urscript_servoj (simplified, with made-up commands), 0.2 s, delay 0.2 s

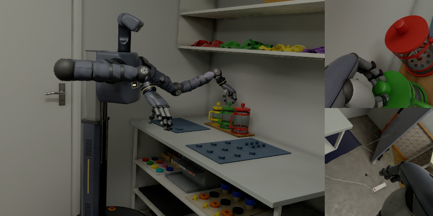R joints 68 101 -67 133 -120 73 -111, 399 -440 240, 0 0 -100, 87 -50 0, 96, tips 15 -12 123, 21 106 124, 4 106 125, -13 107 122, -28 104 102. L joints 44 46 9 60 42 -82 -25, 592 604 189, -1 0 -100, -100 -4 1, 18, tips 15 -30 124, 24 -64 125, 6 -62 124, -10 -43 55, -22 -42 50. Torso joints 720. Base. Camera 771 -1750 565, -26 95 -19, 96 28 5
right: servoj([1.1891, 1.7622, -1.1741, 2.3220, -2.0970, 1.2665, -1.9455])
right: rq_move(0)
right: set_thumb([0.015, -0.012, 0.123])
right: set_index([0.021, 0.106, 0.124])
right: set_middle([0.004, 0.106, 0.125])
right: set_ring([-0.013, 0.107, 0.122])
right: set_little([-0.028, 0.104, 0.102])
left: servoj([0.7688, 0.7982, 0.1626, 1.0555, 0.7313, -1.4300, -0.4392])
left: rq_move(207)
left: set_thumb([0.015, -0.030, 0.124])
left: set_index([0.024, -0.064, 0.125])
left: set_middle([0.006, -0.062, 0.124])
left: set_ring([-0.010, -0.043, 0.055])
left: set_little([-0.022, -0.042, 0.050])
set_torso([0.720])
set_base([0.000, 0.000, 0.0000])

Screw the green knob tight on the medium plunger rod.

right: servoj([1.1896, 1.7616, -1.1730, 2.3224, -2.0965, 1.2685, -1.9455])
left: servoj([0.9973, 0.8217, 0.0719, 0.6937, 0.9229, -1.5196, -1.0309])
left: rq_move(246)
left: set_thumb([0.017, -0.043, 0.120])
left: set_index([0.023, -0.056, 0.123])
left: set_middle([0.006, -0.056, 0.123])
left: set_ring([-0.010, -0.043, 0.056])
left: set_little([-0.021, -0.042, 0.050])
set_base([0.000, 0.000, 0.0004])
